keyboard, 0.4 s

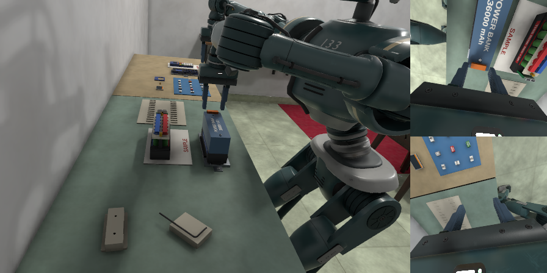R 53 235 1129, 0 100 0, 99 0 11, 64. L 59 302 801, -1 100 -1, -99 -1 -12, 46. Base. Camera 417, 5 46 89, 99 -11 0

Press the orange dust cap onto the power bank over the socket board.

L> d1 r62 s16 z31
